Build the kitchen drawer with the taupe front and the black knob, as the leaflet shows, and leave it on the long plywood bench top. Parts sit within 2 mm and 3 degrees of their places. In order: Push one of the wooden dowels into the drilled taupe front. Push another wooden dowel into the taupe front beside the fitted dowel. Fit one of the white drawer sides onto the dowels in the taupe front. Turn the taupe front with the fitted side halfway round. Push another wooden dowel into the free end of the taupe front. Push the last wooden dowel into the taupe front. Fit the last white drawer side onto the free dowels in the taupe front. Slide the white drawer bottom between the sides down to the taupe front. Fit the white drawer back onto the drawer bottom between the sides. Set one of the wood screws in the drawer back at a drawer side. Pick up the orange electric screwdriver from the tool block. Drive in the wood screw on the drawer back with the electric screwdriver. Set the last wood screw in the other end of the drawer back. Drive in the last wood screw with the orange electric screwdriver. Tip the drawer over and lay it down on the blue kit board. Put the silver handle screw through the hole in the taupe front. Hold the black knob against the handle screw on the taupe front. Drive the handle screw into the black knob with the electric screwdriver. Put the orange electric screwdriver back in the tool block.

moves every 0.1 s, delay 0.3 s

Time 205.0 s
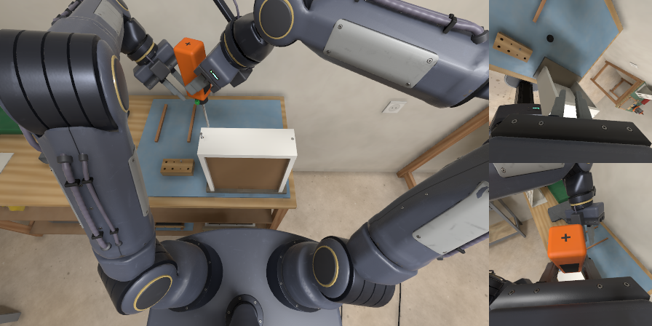C560 R474574338434570528539501592042e581540282 L460605364552585496575456549018e456538292 E500560

L500499500
hold
L501499499500499501500
hold
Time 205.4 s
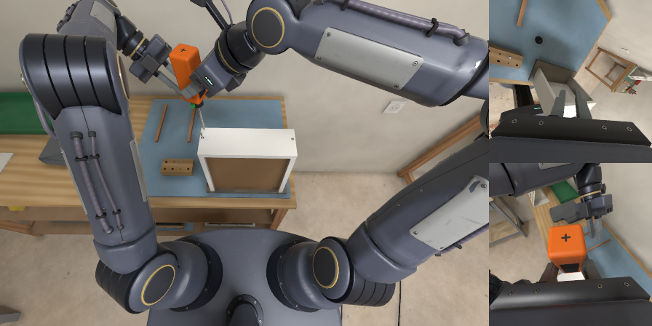C560 R472577338433569527538501592042e580540285 L457605370562578491574446541018e450545303 E500560

L500500499
hold
hold
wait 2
L501499498
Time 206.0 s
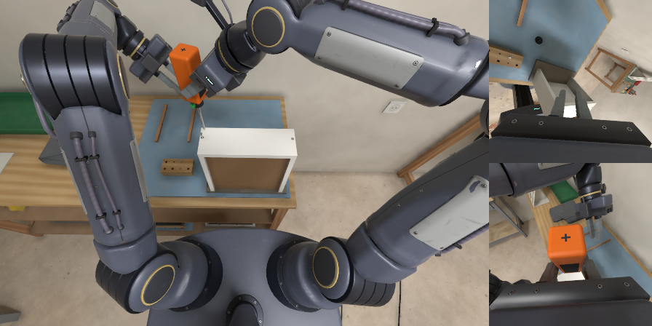C560 R472577338433569527538501592042e580540285 L457605370562578491574446541018e450545303 E500560

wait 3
R497501497 L507502495500505494522
R494502494501500500500 L513505492501509488500
R494503494 L515507491501511486500
R496503494 L515507490501511486500e497510512
R499504496 L515506490501511486500e497511513
